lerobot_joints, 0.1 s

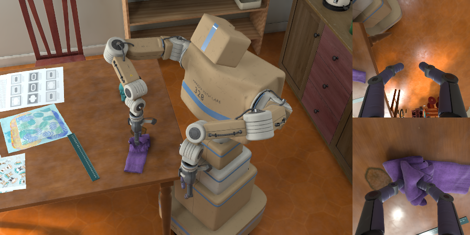R joints 109 25 -116 115 -67 7 135, 351 -200 817, -1 0 -100, 74 67 -1, 25, tips 0 -23 146, 0 19 146. L joints 130 18 -127 94 -61 29 45, 449 205 936, 7 -3 -100, 49 87 1, 30, tips 0 24 146, 0 -23 147. Torso joints 419. Base. Camera 1100 829 2265, -48 -50 -72, -73 69 1
{"right_j1.pos": 109.3, "right_j2.pos": 25.0, "right_j3.pos": -115.8, "right_j4.pos": 114.5, "right_j5.pos": -67.1, "right_j6.pos": 6.5, "right_j7.pos": 135.5, "right_grip.pos": 20, "right_thumb_x.pos": 0.0, "right_thumb_y.pos": -22.6, "right_thumb_z.pos": 146.0, "right_index_x.pos": 0.0, "right_index_y.pos": 19.3, "right_index_z.pos": 145.7, "left_j1.pos": 129.8, "left_j2.pos": 18.5, "left_j3.pos": -126.8, "left_j4.pos": 94.3, "left_j5.pos": -60.7, "left_j6.pos": 29.3, "left_j7.pos": 44.5, "left_grip.pos": 24, "left_thumb_x.pos": 0.0, "left_thumb_y.pos": 23.9, "left_thumb_z.pos": 146.1, "left_index_x.pos": 0.0, "left_index_y.pos": -22.9, "left_index_z.pos": 146.7, "t1.pos": 418.7, "forward.pos": 0.0, "left.pos": 0.0, "turn_left.pos": 0.0}

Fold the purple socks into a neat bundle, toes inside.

{"right_j1.pos": 109.2, "right_j2.pos": 24.6, "right_j3.pos": -115.8, "right_j4.pos": 113.7, "right_j5.pos": -67.0, "right_j6.pos": 6.7, "right_j7.pos": 135.0, "right_grip.pos": 35, "right_thumb_x.pos": 0.0, "right_thumb_y.pos": -30.2, "right_thumb_z.pos": 145.9, "right_index_x.pos": 0.0, "right_index_y.pos": 30.6, "right_index_z.pos": 146.6, "left_j1.pos": 129.8, "left_j2.pos": 18.5, "left_j3.pos": -126.8, "left_j4.pos": 94.3, "left_j5.pos": -60.7, "left_j6.pos": 29.3, "left_j7.pos": 44.5, "left_grip.pos": 24, "left_thumb_x.pos": 0.0, "left_thumb_y.pos": 24.0, "left_thumb_z.pos": 146.0, "left_index_x.pos": 0.0, "left_index_y.pos": -23.9, "left_index_z.pos": 147.0, "t1.pos": 418.7, "forward.pos": 0.0, "left.pos": 0.1, "turn_left.pos": 0.0}
